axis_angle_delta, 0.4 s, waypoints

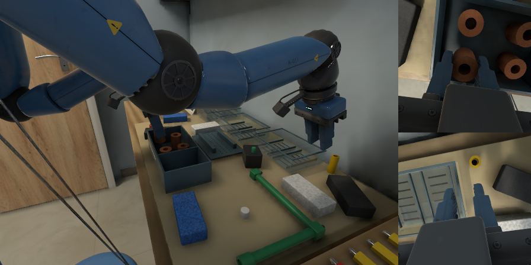R 725 -108 111, 34 0 -94, 0 -100 0, 26. L 374 162 90, 24 0 -97, 1 -100 0, 33. Base. Camera 288 -417 347, 32 85 -42, 93 -36 -2

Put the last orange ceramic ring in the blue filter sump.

right position: 4.0 -2.1 -1.8; rotation: 0.18 -0.98 -0.02 1.3
left position: 0.0 0.0 0.0; gripper: 0.0
base: 0.0 0.0 0.0
